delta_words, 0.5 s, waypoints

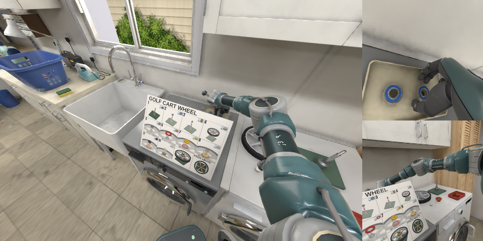R 270 583 645, 3 100 2, 80 -3 60, 42, tips 15 18 124, 24 75 125, 6 75 125, -10 40 66, -21 39 59. Base. Camera 1452, 0 71 70, 100 0 0

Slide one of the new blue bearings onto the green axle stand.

R right 7 down 3 near 10 close 2t500502500i500500500m500499500r500500500l500500501 B500500500
